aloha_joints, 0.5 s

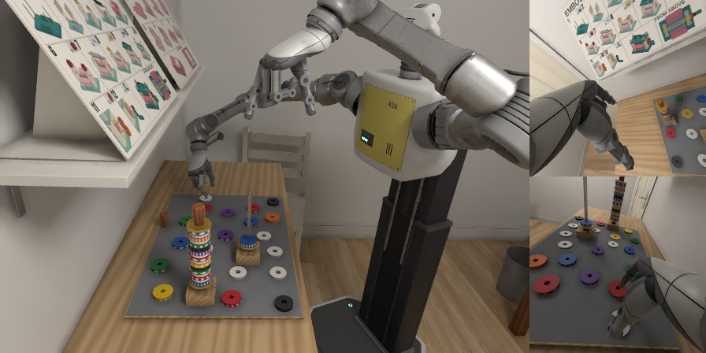R joints 39 71 -49 96 111 -56 -28, 568 -351 928, -30 18 -94, 61 79 -4, 39, tips 13 12 128, 16 88 129, 7 47 80, -11 44 71. L joints 90 72 -46 120 85 -98 67, 588 230 1390, 0 0 -100, -100 0 0, 74, tips 9 10 133, 16 -112 134, 7 -47 80, -11 -43 71. Torso joints 811. Base. Camera 882 816 1569, -38 -82 -44, -92 40 5
[1.576, 1.257, -0.804, 2.101, 1.479, -1.717, 1.178, 0.71, 0.009, 0.010, 0.133, 0.016, -0.112, 0.134, 0.007, -0.047, 0.080, -0.011, -0.043, 0.071, 0.680, 1.240, -0.863, 1.680, 1.938, -0.975, -0.484, 0.38, 0.013, 0.012, 0.128, 0.016, 0.088, 0.129, 0.007, 0.047, 0.080, -0.011, 0.044, 0.071, 0.811, 0.000, 0.000, 0.000]

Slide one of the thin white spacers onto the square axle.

[1.576, 1.257, -0.804, 2.101, 1.479, -1.718, 1.178, 0.71, 0.009, 0.010, 0.133, 0.017, -0.113, 0.135, 0.006, -0.047, 0.081, -0.011, -0.043, 0.071, 0.651, 1.209, -0.845, 1.564, 1.965, -1.011, -0.600, 0.38, 0.013, 0.013, 0.128, 0.016, 0.089, 0.129, 0.007, 0.047, 0.080, -0.011, 0.044, 0.070, 0.811, 0.000, 0.000, 0.000]
